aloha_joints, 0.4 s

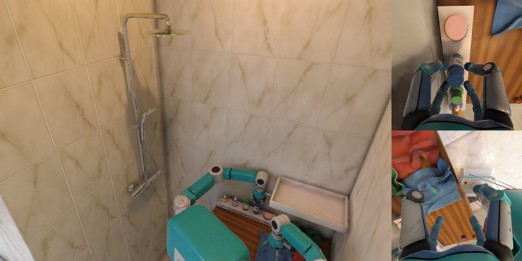R joints 141 82 -106 137 -52 78 117, 302 -233 187, 0 0 -100, -71 70 0, 81, tips 0 -47 123, 47 0 123, 0 47 123, -47 0 123. L joints 101 32 -70 72 -83 97 -50, 548 69 131, 1 0 -100, -37 -93 0, 43, tips 0 28 122, 28 0 123, 0 -29 123, -29 0 123. Torso joints 331. Base. Camera -506 -622 1357, 53 69 -49, 79 -61 0
[1.769, 0.565, -1.221, 1.259, -1.444, 1.691, -0.876, 0.34, 0.000, 0.028, 0.122, 0.028, 0.000, 0.123, 0.000, -0.029, 0.123, -0.029, 0.000, 0.123, 2.468, 1.437, -1.843, 2.398, -0.914, 1.366, 2.038, 0.64, 0.000, -0.047, 0.123, 0.047, 0.000, 0.123, 0.000, 0.047, 0.123, -0.047, 0.000, 0.123, 0.331, 0.000, 0.000, 0.000]

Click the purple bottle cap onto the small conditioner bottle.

[1.785, 0.566, -1.214, 1.251, -1.433, 1.707, -0.878, 0.35, 0.000, 0.028, 0.122, 0.029, 0.000, 0.123, 0.000, -0.029, 0.123, -0.029, 0.000, 0.123, 2.468, 1.438, -1.843, 2.398, -0.915, 1.366, 2.039, 0.65, 0.000, -0.048, 0.124, 0.047, 0.000, 0.124, 0.000, 0.047, 0.124, -0.048, 0.000, 0.123, 0.331, 0.000, 0.000, 0.000]
